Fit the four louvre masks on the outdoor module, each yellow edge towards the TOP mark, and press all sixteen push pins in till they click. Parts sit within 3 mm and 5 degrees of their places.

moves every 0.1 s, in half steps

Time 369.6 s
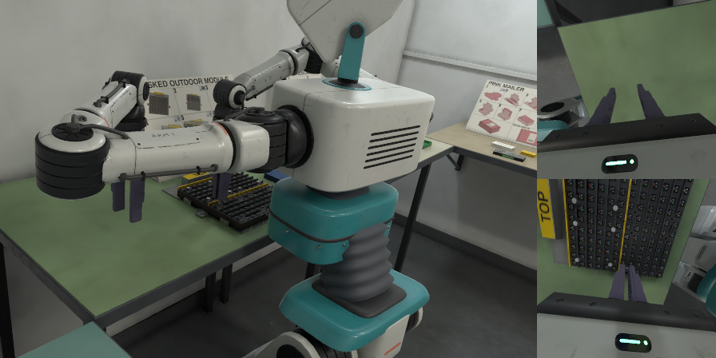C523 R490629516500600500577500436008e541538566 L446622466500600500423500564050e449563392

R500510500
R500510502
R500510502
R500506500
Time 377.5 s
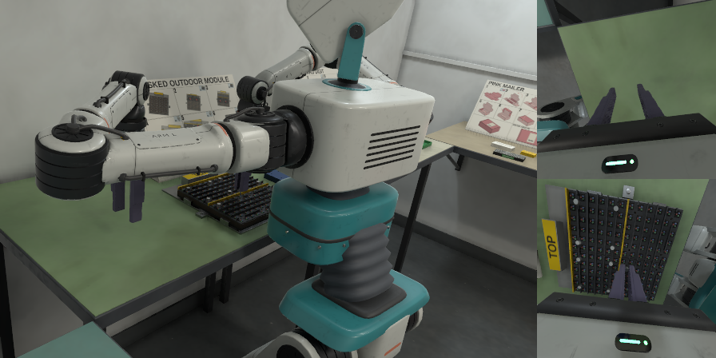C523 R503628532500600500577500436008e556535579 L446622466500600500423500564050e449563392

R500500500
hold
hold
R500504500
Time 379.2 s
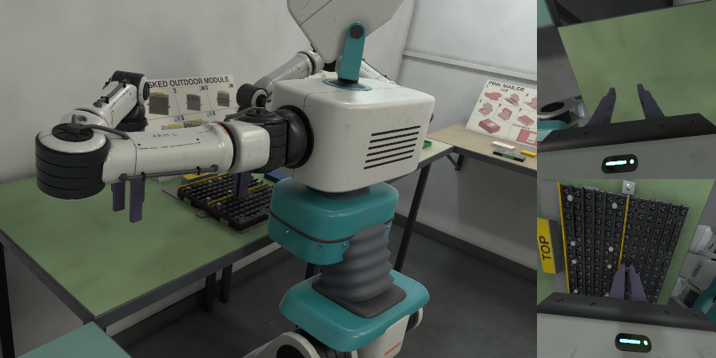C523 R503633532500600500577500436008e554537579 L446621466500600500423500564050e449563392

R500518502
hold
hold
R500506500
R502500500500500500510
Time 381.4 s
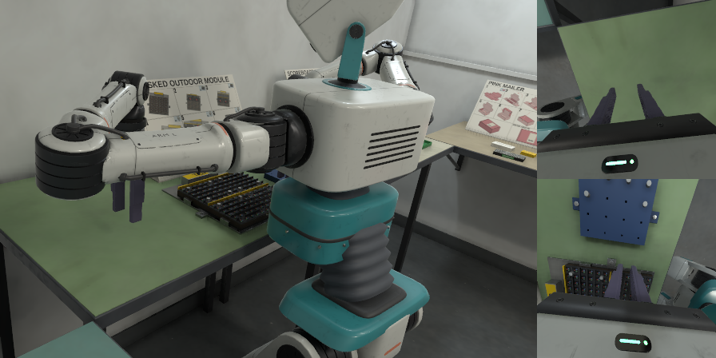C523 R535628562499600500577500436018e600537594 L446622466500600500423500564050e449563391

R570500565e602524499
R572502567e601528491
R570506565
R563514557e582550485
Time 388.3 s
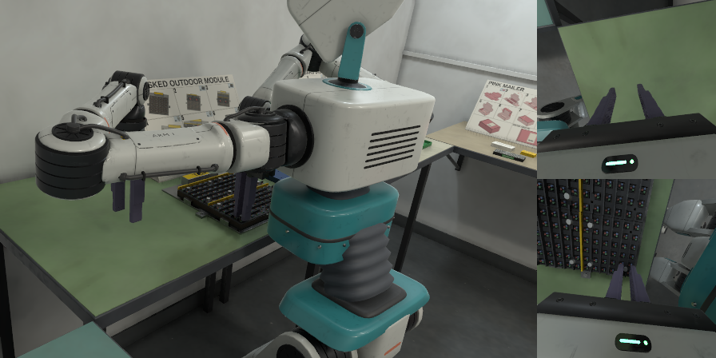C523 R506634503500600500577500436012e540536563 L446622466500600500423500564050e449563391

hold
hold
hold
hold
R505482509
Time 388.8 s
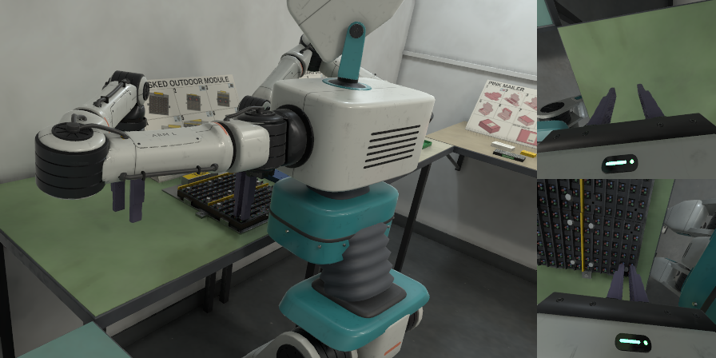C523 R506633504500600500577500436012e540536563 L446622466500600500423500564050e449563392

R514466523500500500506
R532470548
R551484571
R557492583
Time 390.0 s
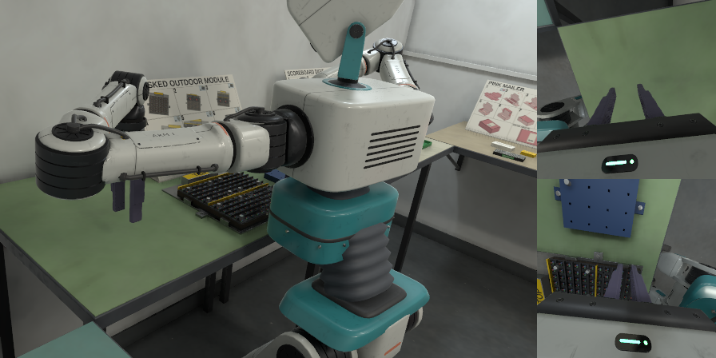C523 R540628554499600499577500436018e596536593 L446622466500600500423500564050e449563391

R557500585
R557500585
R558500587
R558500587
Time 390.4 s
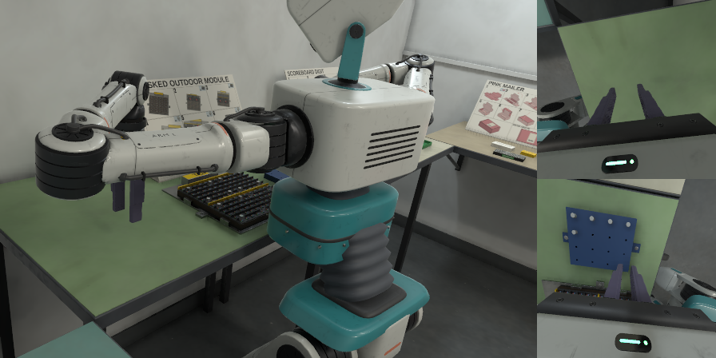C523 R553628572499600499577500436018e622544593 L446622466500600500423500564050e449563391

R557502585
R553512580
R547522571
R530528548
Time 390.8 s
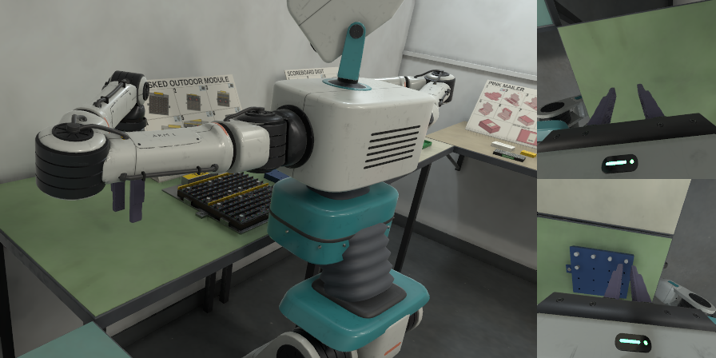C523 R564631588499600499577500436018e638553588 L446622466500600500423500564050e449563391

R513530520
R503522507
R499514504
hold
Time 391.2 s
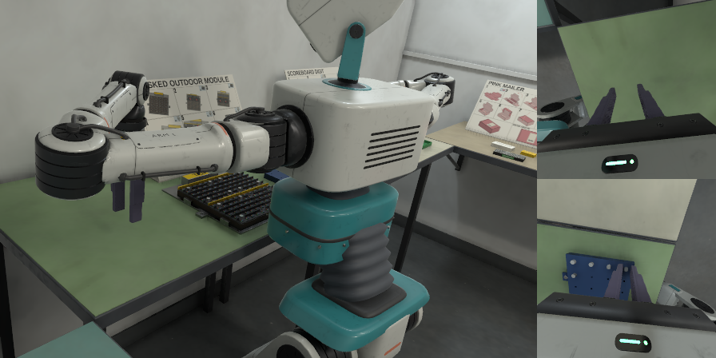C523 R565636590500600500577500436018e639554587 L446622466500600500423500564050e449563391

hold
hold
R500500500500500500482
hold
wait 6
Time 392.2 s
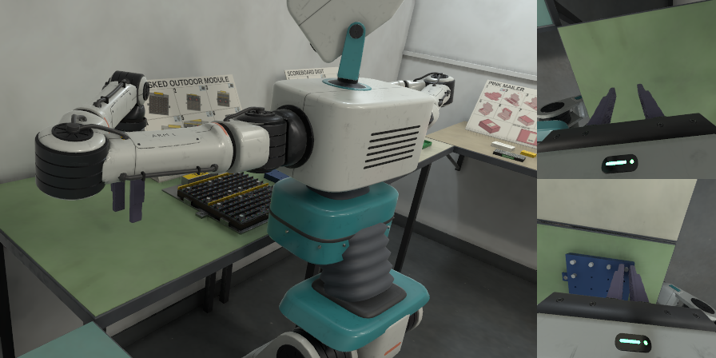C523 R565636590500600500577500436009e638554587 L446622466500600500423500564050e449563392

hold
hold
R500486498
R500462498
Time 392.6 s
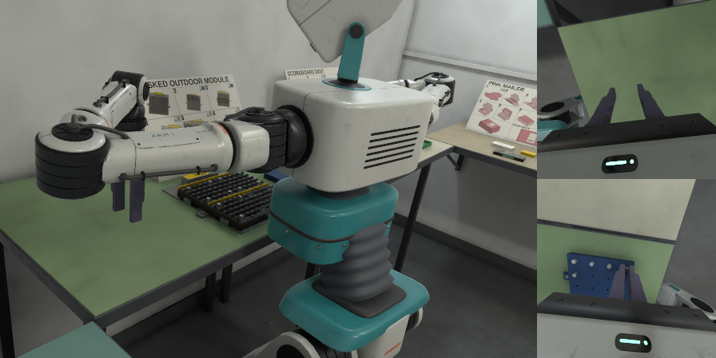C523 R564633590500600500577500436008e639554587 L446622466500600500423500564050e449563392

R487450480
R466454450
R450468427
R443484415
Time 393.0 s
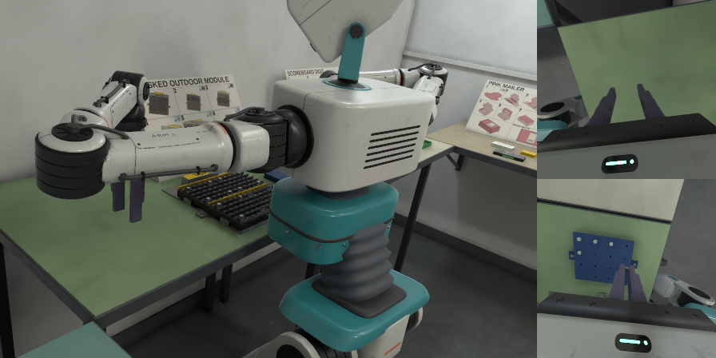C523 R556625578501600501577500436008e632549590 L446622466500600500423500564050e449563392

R442496411e413458524
R440500409e400454518
R440500409
R440502409
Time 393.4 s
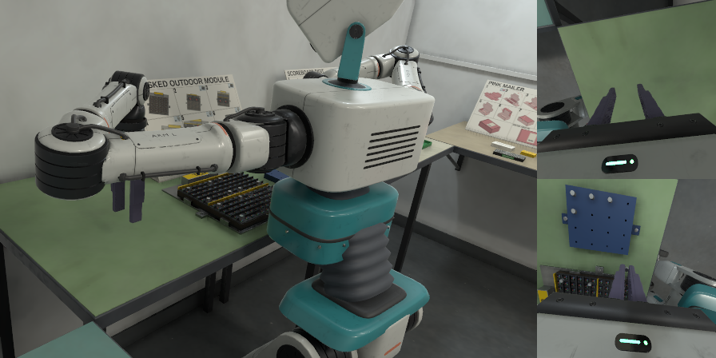C523 R544624558501600501577500436008e609539594 L446622466500600500423500564050e449563392

R440502409
R440500409e381472484
R438500408e381474472
R438500410
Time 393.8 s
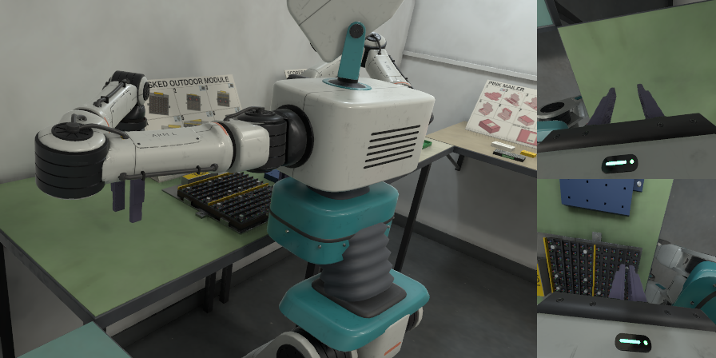C523 R531624538501600501577500436008e582533590 L446622466500600500423500564050e449563392

R440502411
R441504415
R453508429
R470514452
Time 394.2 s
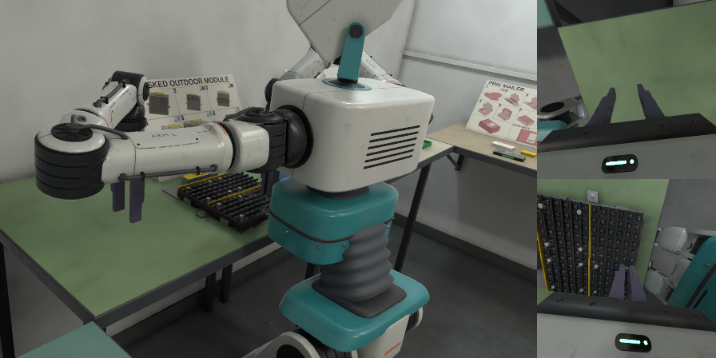C523 R520626521501600500577500436008e560532580 L446622466500600500423500564050e449563392

R482516475
R491514492
R498510500
hold
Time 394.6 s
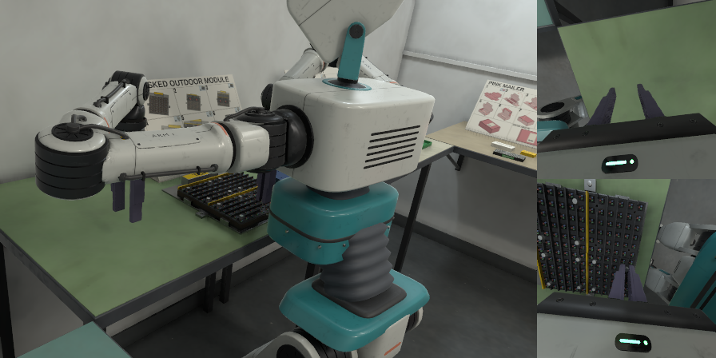C523 R519628519500600500577500436008e556534578 L446622466500600500423500564050e449563392

hold
hold
R500504502
R498508502e497496495
R498510500e497496495
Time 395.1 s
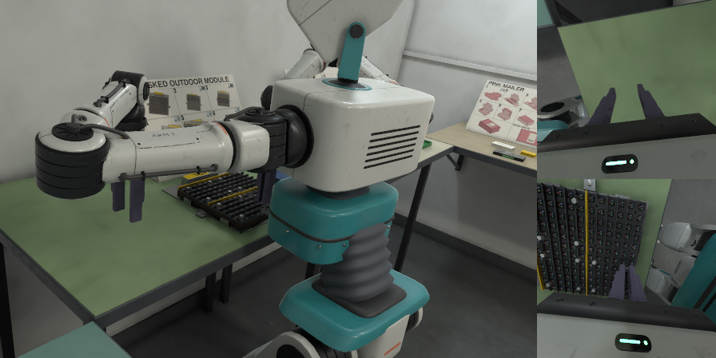C523 R518630519500600500577500436008e556534578 L446622466500600500423500564050e449563391

R500508500e496502497
R500508500
R500510500
hold
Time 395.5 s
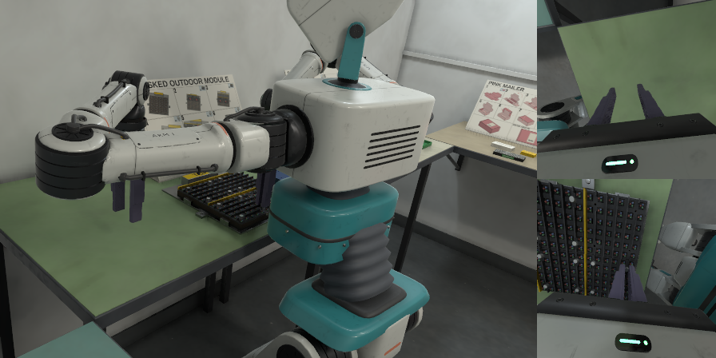C523 R518631519500600500577500436008e555534578 L446622466500600500423500564050e449563392

hold
hold
R500506500
R500512500
R500516500
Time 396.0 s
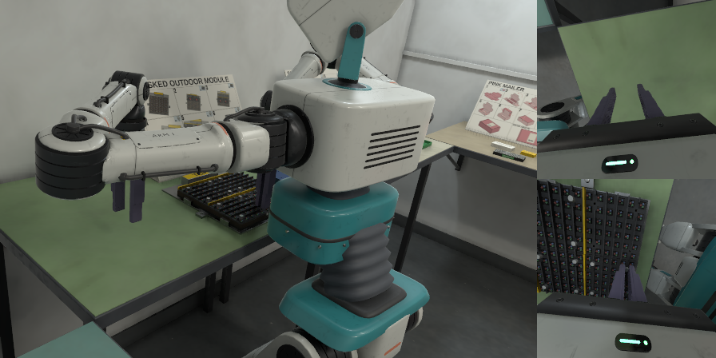C523 R518633519500600500577500436008e555535578 L446622466500600500423500564050e449563392

R500518500
R500518500
R500518500
hold
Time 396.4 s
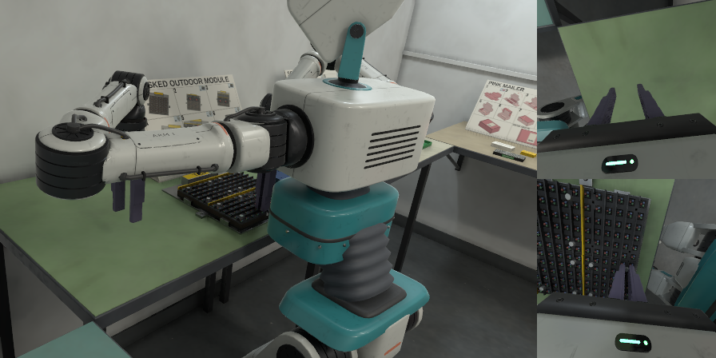C523 R518634519500600500577500436008e554536578 L446621466500600500423500564050e449563392

hold
R500506500
R500500500500500500510
R500498500500500500504
hold
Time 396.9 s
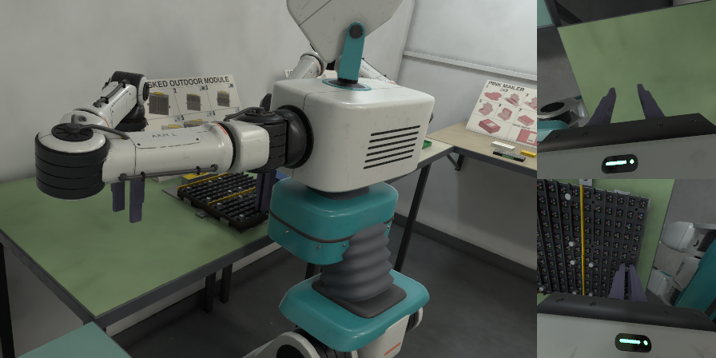C523 R518634519500600500577500436012e554536578 L446622466500600500423500564050e449563391

R500498500
hold
hold
hold
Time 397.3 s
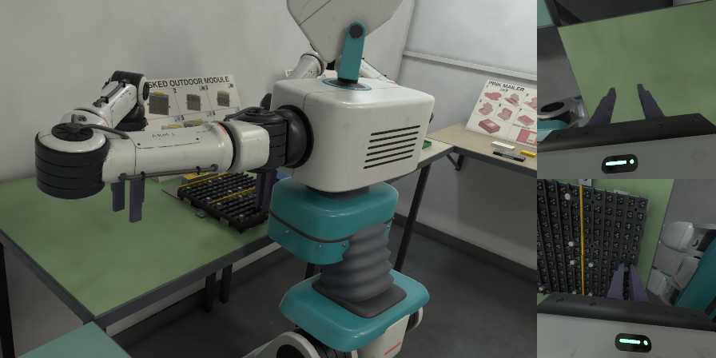C523 R519634519500600500577500436012e554536578 L446622466500600500423500564050e449563391

hold
R502480512
R505464529500500500506
R512468561
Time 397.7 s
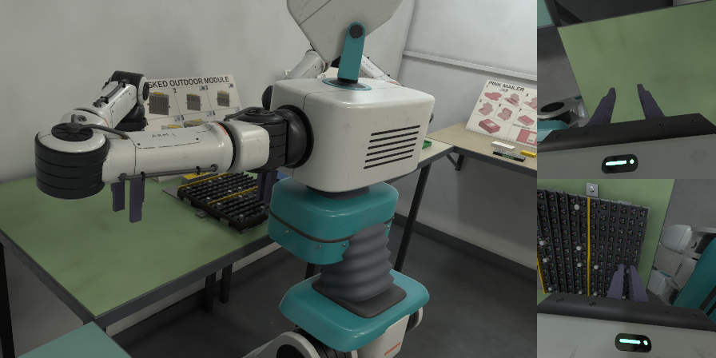C523 R519629524500600500577500436013e558534580 L446622466500600500423500564050e449563391

R520484588
R523494601
R523498605
R521500603e586508531
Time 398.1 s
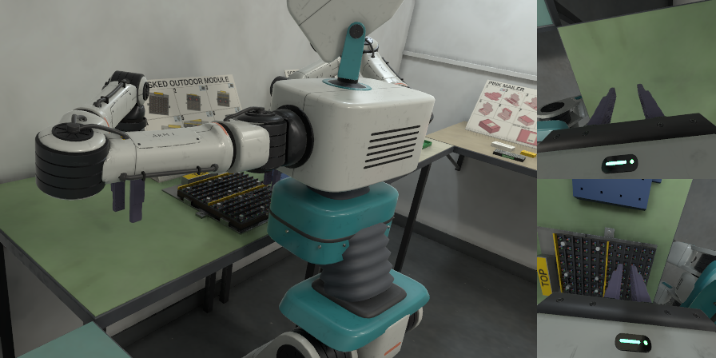C523 R524628546500600499577499436018e577536590 L446622466500600500423500564050e449563391

R523500603
R523500603
R523500605
R521500605
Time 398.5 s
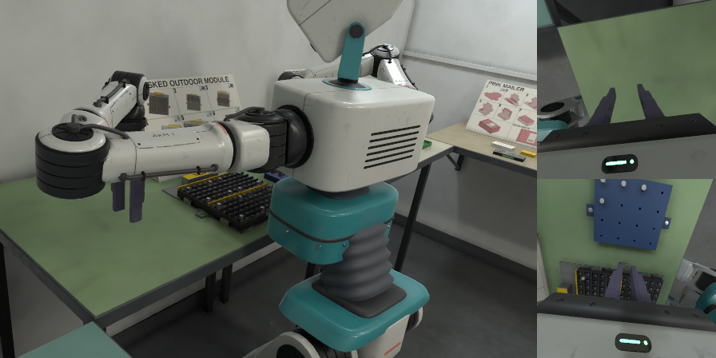C523 R529627569500600499577499436018e595540595 L446622466500600500423500564050e449563391

R521500603
R523502603e546512502
R521504603e538510500
R520510597e528514501
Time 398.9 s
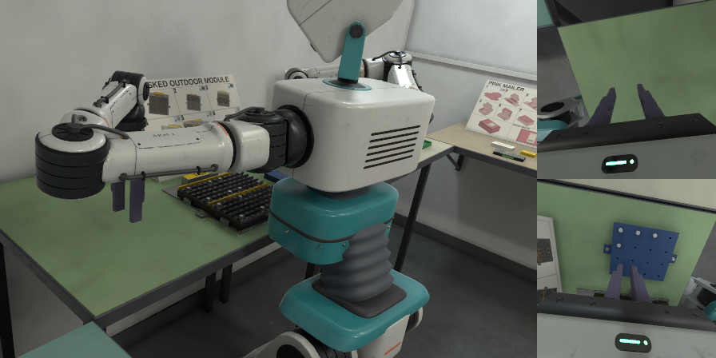C523 R534628592500600499577499436018e606543596 L446622466500600500423500564050e449563391

R518520586e520514501
R511528557e508516503
R504530525
R501524508
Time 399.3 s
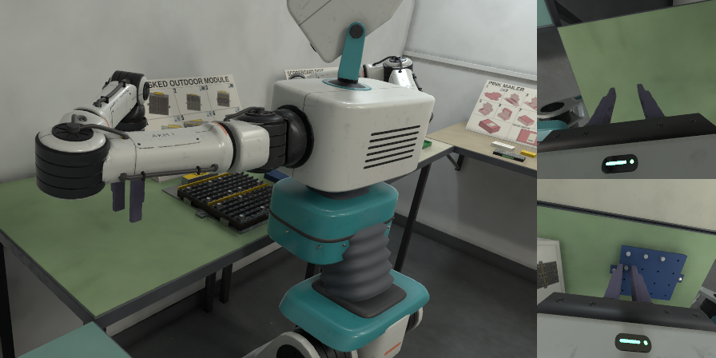C523 R536634603500600499577499436018e608547596 L446622466500600500423500564050e449563392

R500516502
hold
hold
hold
R500500500500500500482
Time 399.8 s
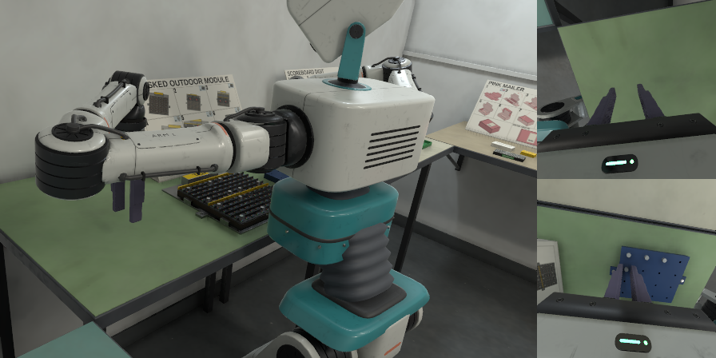C523 R536635603500600500577500436018e608548597 L446622466500600500423500564050e449563392

hold
hold
hold
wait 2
R500488500
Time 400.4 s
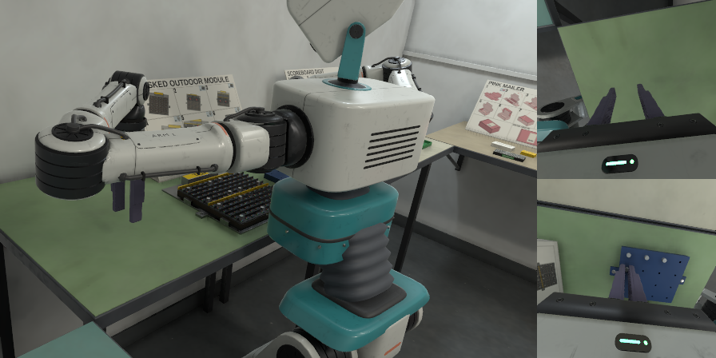C523 R536635603500600500577500436008e608548597 L446622466500600500423500564050e449563392

R500466498
R491452480
R478450448500500500500
R468464424
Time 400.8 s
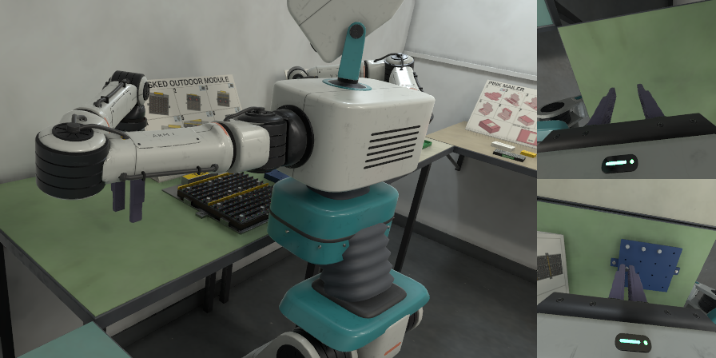C523 R534626597500600500577500436008e608544596 L446622466500600500423500564050e449563392

R462484410500500500500e456470495
R459496406e446474495
R459498406
R459500404
